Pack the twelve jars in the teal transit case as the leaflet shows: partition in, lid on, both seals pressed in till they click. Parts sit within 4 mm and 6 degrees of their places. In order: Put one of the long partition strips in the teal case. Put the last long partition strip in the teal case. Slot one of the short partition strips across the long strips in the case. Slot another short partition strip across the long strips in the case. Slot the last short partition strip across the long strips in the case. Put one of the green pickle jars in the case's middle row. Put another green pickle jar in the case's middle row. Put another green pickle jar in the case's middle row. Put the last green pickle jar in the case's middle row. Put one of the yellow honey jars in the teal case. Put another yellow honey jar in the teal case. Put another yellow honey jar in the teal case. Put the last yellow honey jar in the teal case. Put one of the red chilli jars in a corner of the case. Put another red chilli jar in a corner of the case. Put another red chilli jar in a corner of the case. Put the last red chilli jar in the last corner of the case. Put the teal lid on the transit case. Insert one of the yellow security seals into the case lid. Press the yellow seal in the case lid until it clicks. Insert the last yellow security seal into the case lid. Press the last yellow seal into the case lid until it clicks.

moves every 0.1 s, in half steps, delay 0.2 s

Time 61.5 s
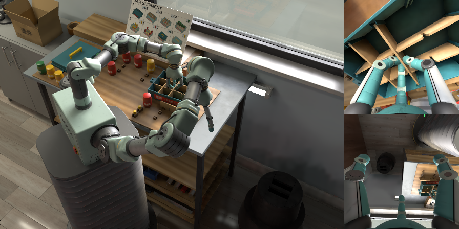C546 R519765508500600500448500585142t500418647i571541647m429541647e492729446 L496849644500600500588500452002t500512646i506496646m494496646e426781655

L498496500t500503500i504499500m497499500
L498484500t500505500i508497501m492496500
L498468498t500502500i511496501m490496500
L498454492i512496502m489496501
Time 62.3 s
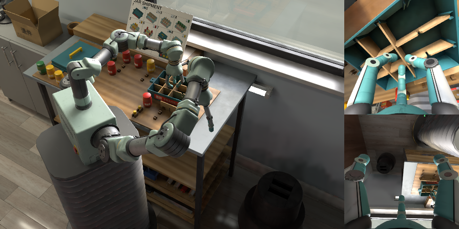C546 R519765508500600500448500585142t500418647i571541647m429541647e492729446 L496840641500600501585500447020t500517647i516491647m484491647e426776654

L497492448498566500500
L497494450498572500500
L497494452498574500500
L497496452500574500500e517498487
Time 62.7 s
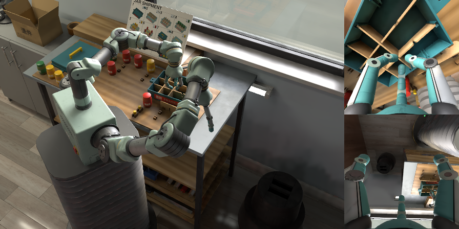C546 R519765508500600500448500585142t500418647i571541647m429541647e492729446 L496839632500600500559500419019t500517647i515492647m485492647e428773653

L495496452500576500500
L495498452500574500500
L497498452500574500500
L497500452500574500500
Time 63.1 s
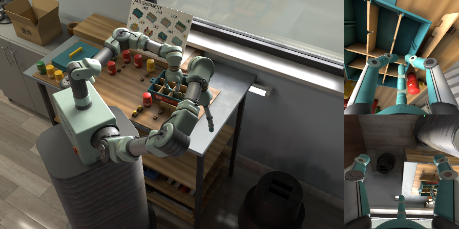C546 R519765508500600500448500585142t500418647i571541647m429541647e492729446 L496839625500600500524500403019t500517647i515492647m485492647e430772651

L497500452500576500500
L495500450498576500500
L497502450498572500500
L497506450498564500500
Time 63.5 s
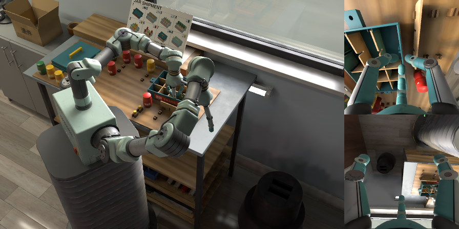C546 R519765508500600500448500585142t500418647i571541647m429541647e492729446 L496839617500600500479500402019t500517647i515492647m485492647e433771648

L497512450500550500500
L496520460500532500500
L496526472
L495520488
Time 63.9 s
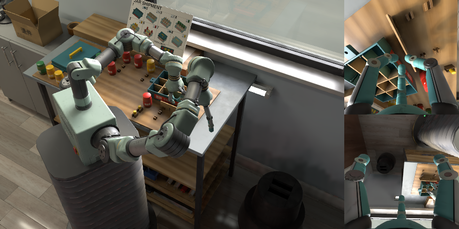C546 R519765507500600500448500585142t500418647i571541647m429541647e492729446 L496842607500600500448500415019t500517647i515492647m485492647e437771645

L496510496
hold
hold
hold
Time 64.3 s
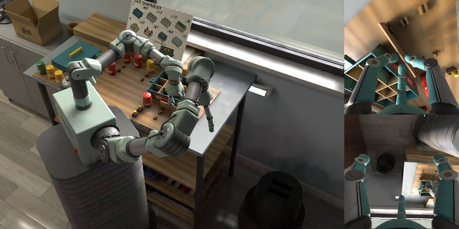C546 R519765508500600500448500585142t500418647i571541647m429541647e492729446 L495844606499600500447500415019t500517647i515492647m485492647e438772645

L498500502t500503500i502498500m498498500
L498502504
L498514504500498498500i502499500
L498524504
L496530502
L496526500
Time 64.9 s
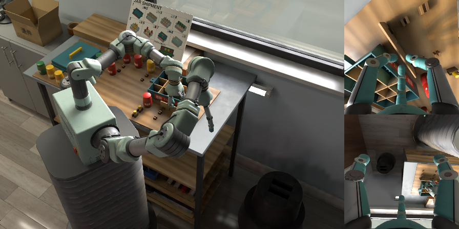C546 R519765507500600500448500585142t500418647i571541647m429541647e492729446 L496846607500600500448500415024t500520647i517490647m483490647e438774645

L498516500
hold
hold
hold
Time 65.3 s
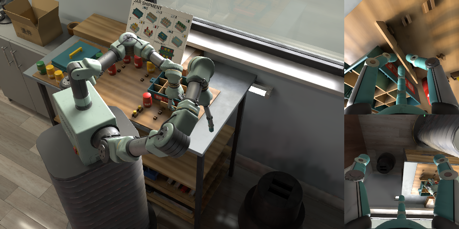C546 R519765508500600500448500585142t500418647i571541647m429541647e492729446 L496850607500600500448500415024t500520647i517490647m483490647e438776645

L496496500t500495500i496502500m504502500
Lt500494500m504503500
Lt500494500i496502500m504503500
Lt500494500i495503500m505503500
Lt500494500m505503500
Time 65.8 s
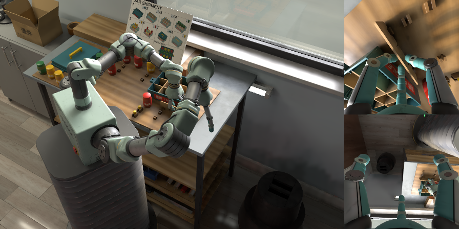C546 R519765507500600500448500585142t500418647i571541647m429541647e492729446 L496850607500600500448500415015t500514647i514492647m486492647e438776645

Lt500494500i495503500m505503500
Lt500499499i499500499m505503499
Li500500499m506504499
Lt500496498i498502499m503502498
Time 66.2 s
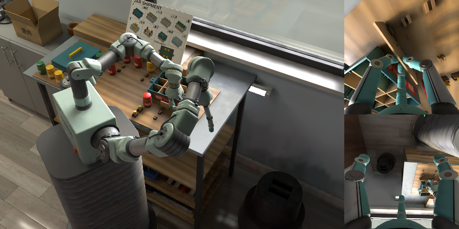C546 R519765507500600500448500585142t500418647i571541647m429541647e492729446 L496850607500600500448500415007t500511648i511493647m490494648e438776645

Lt500485493i485509491m515509490
Lt500475485i473516480m526516478
Lt500469479i468520471m531521469
L498496500i470520472m530521470
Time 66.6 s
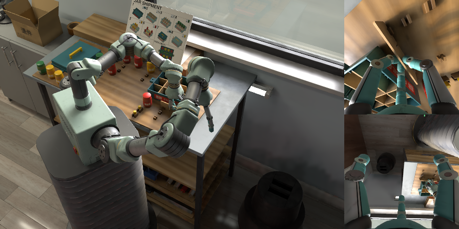C546 R519765508500600500448500585142t500418647i571541647m429541647e492729446 L496850607500600500448500415001t500509647i507494645m494494646e438776645

L498482502
L498466502t500471480i472520473m529521471
L498442502500500500500
L498426504500498500500
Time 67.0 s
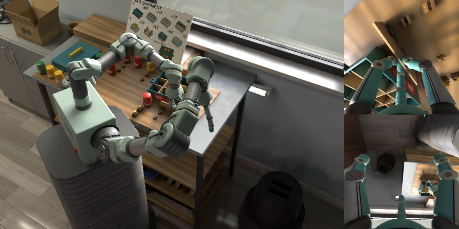C546 R519765507500600500448500585142t500418647i571541647m429541647e492729446 L496849607500600500448500415000t500508646i505495645m495495645e438775645

L501424510500486500500
L505434518498470502500
L508450528498450502500
L512462533498436502500
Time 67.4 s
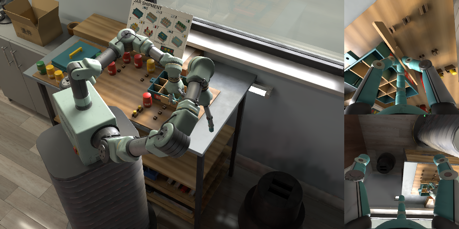C546 R519765507500600500448500585142t500418647i571541647m429541647e492729446 L496838608500600500451500413000t500508646i505495645m495495645e436768645

L514472537498428502500m528522471
L517478541498426502500
L517482543498426502500
L517488545498426502500
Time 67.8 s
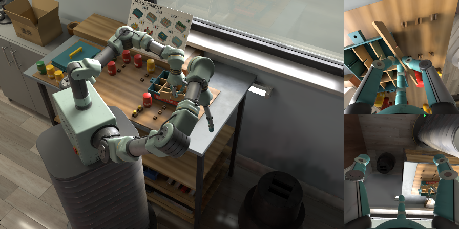C546 R519765508500600500448500585142t500418647i571541647m429541647e492729446 L499831613499600498487498401000t500508646i505495645m495495645e436766645

L517490545498424502500
L517494545498424504500e510518497
L517494545500426504500
L517496545500426504500t500471479i473521473m527523472
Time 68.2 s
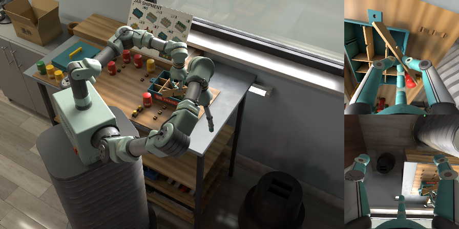C546 R519765507500600500448500585142t500418647i571541647m429541647e492729446 L502830621498600496531497405000t500508646i505495645m495495645e436767645

L517494545500426504500
L517496545500426504500
L517500547500434504500
L517504545500444504500
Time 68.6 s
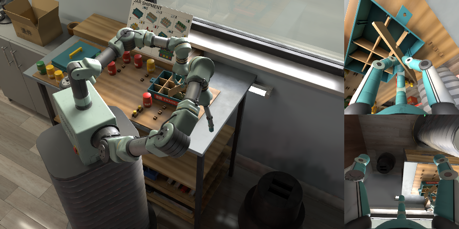C546 R519765508500600500448500585142t500418647i571541647m429541647e492729446 L505829629497600495569498428000t500508646i505495645m495495645e437769644

L512512537500464502500
L508518526
L503514514
hold
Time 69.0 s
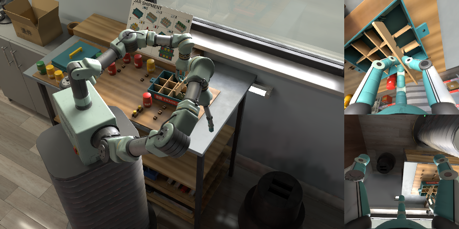C546 R519765508500600500448500585142t500418647i571541647m429541647e492729446 L509831636497600494588500453000t500508646i505495645m495495645e440771643

hold
hold
L496508498
L498516498i474521474
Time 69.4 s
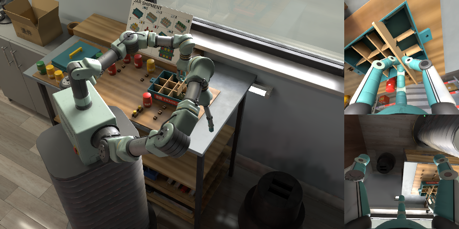C546 R519765507500600500448500585142t500418647i571541647m429541647e492729446 L509832637497600494588500453000t500508646i505495645m495495645e440772643

L498522500498500502500m526524473
L498520500
L500514504
L500508508
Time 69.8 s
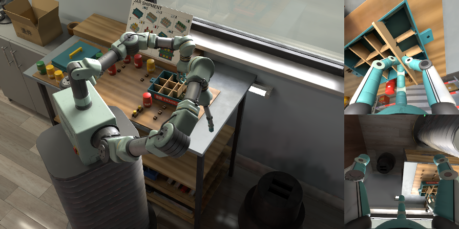C546 R519765508500600500448500585142t500418647i571541647m429541647e492729446 L509835637496600493588500453000t500508646i506495645m495495645e441774643

L500506506504500498500
L496508502508500496500
L494514498512500493500t499470478i475521475
L494516496510500493500
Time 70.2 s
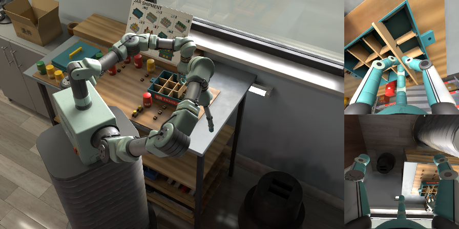C546 R519765507500600500448500585142t500418647i571541647m429541647e492729446 L510837637497600496588501453000t500509646i505495645m495495645e441775642

L494512496508500496500
hold
hold
hold
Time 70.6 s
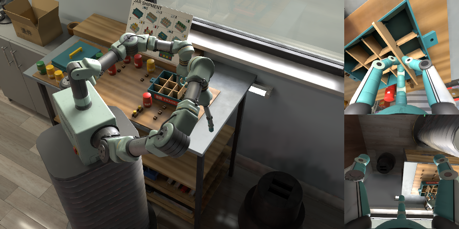C546 R519765508500600500448500585142t500418647i571541647m429541647e492729446 L509840637499600500588501453000t500509646i505495645m495495645e439776644

Lt499470478m525524474
hold
L498504500
L498514500
L496530500t499470478i476521476
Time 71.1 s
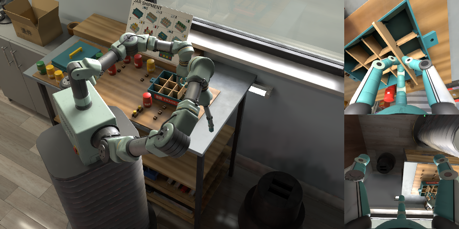C546 R519765508500600500448500585142t500418647i571541647m429541647e492729446 L509839637499600500588501453000t500509646i505495645m495495645e439775644

L496542500
L496544500
L498538500
L498524500
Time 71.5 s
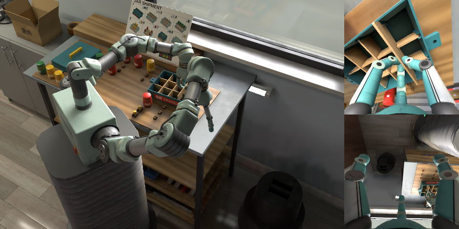C546 R519765507500600500448500585142t500418647i571541647m429541647e492729446 L509845637499600500588501453000t500509646i506495645m495495645e440779645

hold
L498504500t499469477m524525474
hold
L498502500
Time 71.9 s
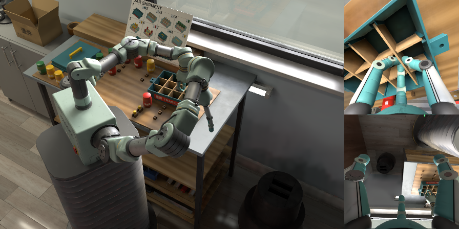C546 R519765507500600500448500585142t500418647i571541647m429541647e492729446 L509849637499600500588501453000t500508646i505495645m495495646e440781645

Li477522477
Lt500483490i487511490m514512489
L498500500t500500501i499500500m501500500
Lt500502500i501499500m499499500
Lt500503500i502499500m498500500
Lt500503499i503499499m497500499
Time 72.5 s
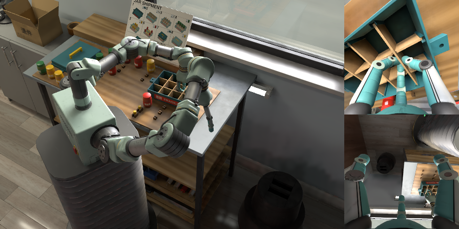C546 R519765507500600500448500585142t500418647i571541647m429541647e492729446 L509849637500600500588500453002t500510647i506494646m494493646e440781645

L496500500t500505499i507498500m494498499
L496492500t500504500i510498501m492498500
L496478500i513498503m490498502
L494464502t500501500i514498504m488499503
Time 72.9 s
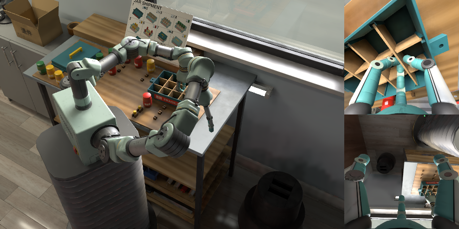C546 R519765507500600500448500585142t500418647i571541647m429541647e492729446 L510849637499600500588501453007t500515646i506492643m493492644e440781645

L490454503t500501500i510498503
L471454512i502500501m499500500
L441460524500498500500i497501500m503500500
L410470539500492500500i495501499
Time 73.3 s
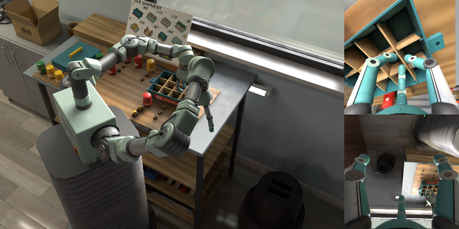C546 R519765508500600500448500585142t500418647i571541647m429541647e492729446 L508842637499600500588501453022t500516646i519490647m482491647e438777645

L389476551498486500500
L377484556498480500500
L373488558498478500500
L371490556500478500500
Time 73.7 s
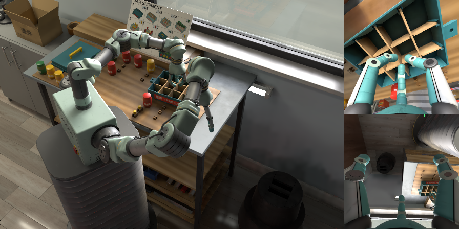C546 R519765508500600500448500585142t500418647i571541647m429541647e492729446 L492838645500600500591500459018t500516646i515491646m486491647e422774657

L371492556500478502500
L373492556500476502500
L373492556500476502500
L373490556500478500500
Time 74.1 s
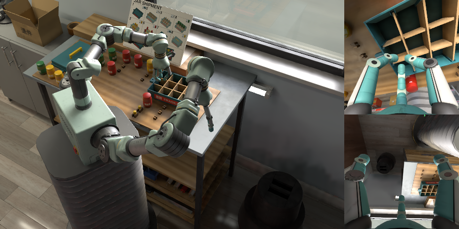C546 R519765508500600500448500585142t500418647i571541647m429541647e492729446 L470837655500600500596500472017t500516646i515491646m486492647e400774665

L373492556500478500500
L373492556500478500500
L373492556500478502500
L373492556500478502500
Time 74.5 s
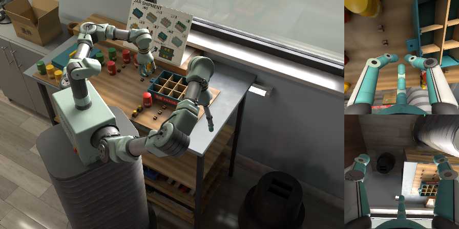C546 R519765508500600500448500585142t500418647i571541647m429541647e492729446 L451836663500600500599500483017t500516646i515491646m486492647e377775668

L375492554500478502500
L375492556500478500500
L375492554500478500500
L373492556500478500500
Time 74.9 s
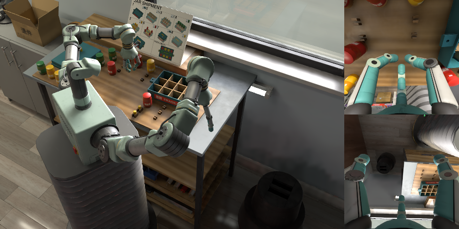C546 R519765508500600500448500585142t500418647i571541647m429541647e493729446 L429835673500600500600500496017t500516646i515491646m486491647e356779666

L373492554500478502500
L373492556500476502500
L375492554500478502500
L375492554500478502500
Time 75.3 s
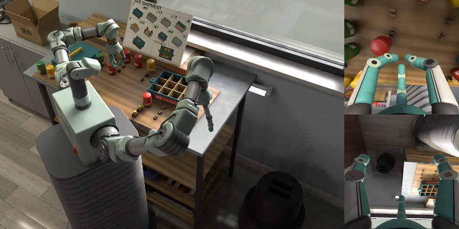C546 R519765508500600500448500585142t500418647i571541647m429541647e493729447 L408834683501600499600499510017t500516646i515491646m486491647e339785661

L375494554502478502500
L381498551502480502500
L391502547502486502500
L414508535500492502500
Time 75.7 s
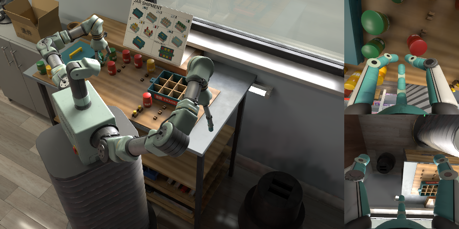C546 R519765508500600500448500585142t500418647i571541647m429541647e493729447 L386834693500600500597500523017t500516646i515491646m486491647e327791654

L445514521e485518487
L475514510e494514494
L492508502502500500500e498508498
hold
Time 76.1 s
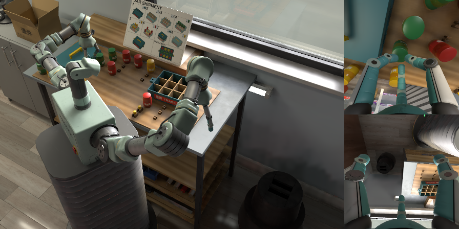C546 R519765508500600500448500585142t500418647i571541647m429541647e493729447 L372836699500600499596500528017t500516646i515491646m486491647e323794651

hold
R498498496
hold
hold
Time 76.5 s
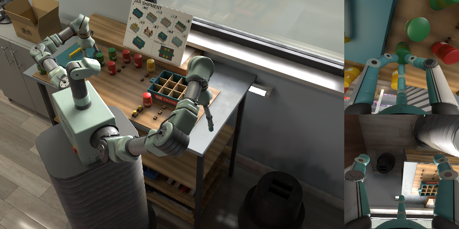C546 R519765508500600500448500585142t500418647i571541647m429541647e493729447 L372837699500600500596500528017t500516646i515491646m486491647e323794651

hold
L502496496
hold
L502494494
hold
L500496496
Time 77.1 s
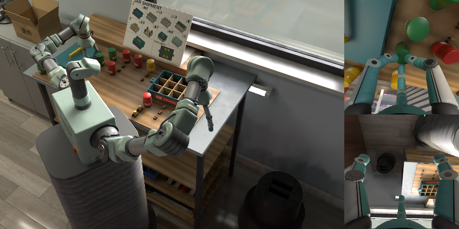C546 R519765508500600500448500585142t500418647i571541647m429541647e493729447 L372837699500600500596500528017t500516646i515491646m486491647e323794651

hold
Lt500505500i504498500m496498500
L500496498t500513500i511494500m489494500
L500494498t500520500i518490500m482490500
Lt500521500i519489500m481489500
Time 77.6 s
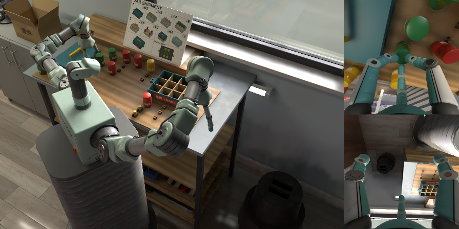C546 R519765508500600500448500585142t500418647i571541647m429541647e493729447 L372837699500600500596500528022t500520647i517490646m484490647e323794651

L500498498
L500510498
L502524496
L502528496
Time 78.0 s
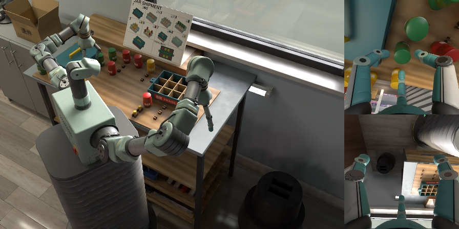C546 R519765508500600500448500585142t500418647i571541647m429541647e493729447 L372837699500600500596500528068t500543647i537479646m464479647e323794651

L502524496
L500514498
hold
hold
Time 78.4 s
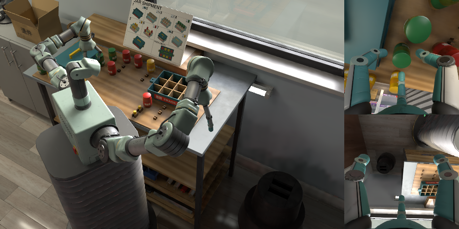C546 R519765508500600500448500585142t500418647i571541647m429541647e493729447 L373842699500600500596500528070t500543647i537478646m463479647e323795651

hold
Lt500496500i497502500m504502500
Lt500488500i490506500m510506500
Lt500488500i490506500m510506500
Lt500488500i490506500m511506500
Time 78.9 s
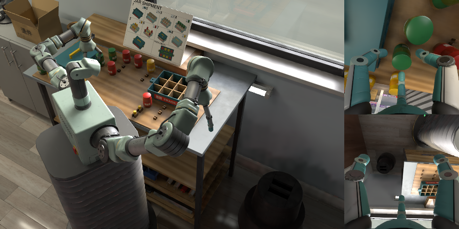C546 R519765508500600500448500585142t500418647i571541647m429541647e493729447 L373842699500600500596500528066t500541647i536479646m465480647e322795651

Lt500496499i496502499m505503499
Lt500487496i484509494m516509494
Lt500480491i476514488m524514487
Lt500479491i475514487m525515486
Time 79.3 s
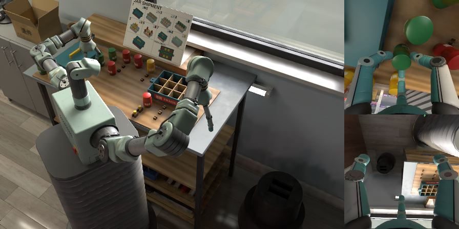C546 R519765508500600500448500585142t500418647i571541647m429541647e493729447 L373842699500600500596500528039t500527646i524486645m477486646e322795651

L500492496i476514488m524514487
L500482496t500482492i477513488m523513488
L502464496i478513488m522513488
L508434494i478513489
